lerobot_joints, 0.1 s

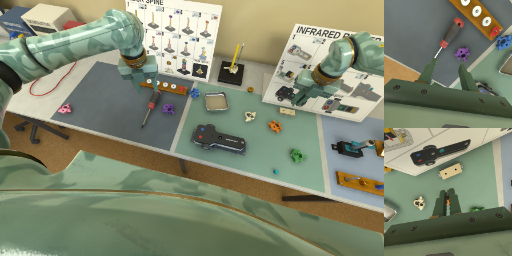R joints 97 39 -114 75 -106 80 -157, 557 -286 901, 0 0 -100, -18 -98 0, 8. L joints 68 55 -69 110 112 -114 -68, 443 270 937, 0 0 -100, 38 -93 0, 50. Torso joints 346. Base. Camera 124 16 1361, 43 11 -89, 25 -97 0
{"right_j1.pos": 97.2, "right_j2.pos": 38.7, "right_j3.pos": -113.9, "right_j4.pos": 75.1, "right_j5.pos": -105.8, "right_j6.pos": 79.9, "right_j7.pos": -157.2, "right_grip.pos": 7, "left_j1.pos": 68.4, "left_j2.pos": 54.7, "left_j3.pos": -69.1, "left_j4.pos": 110.0, "left_j5.pos": 111.9, "left_j6.pos": -113.6, "left_j7.pos": -68.3, "left_grip.pos": 45, "t1.pos": 345.7, "forward.pos": 0.0, "left.pos": 0.0, "turn_left.pos": 0.0}

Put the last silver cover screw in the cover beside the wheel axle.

{"right_j1.pos": 99.3, "right_j2.pos": 37.6, "right_j3.pos": -115.0, "right_j4.pos": 87.7, "right_j5.pos": -108.9, "right_j6.pos": 79.6, "right_j7.pos": -157.8, "right_grip.pos": 0, "left_j1.pos": 61.1, "left_j2.pos": 54.0, "left_j3.pos": -65.5, "left_j4.pos": 104.0, "left_j5.pos": 104.3, "left_j6.pos": -108.9, "left_j7.pos": -95.1, "left_grip.pos": 45, "t1.pos": 345.6, "forward.pos": 0.0, "left.pos": 0.0, "turn_left.pos": 0.0}
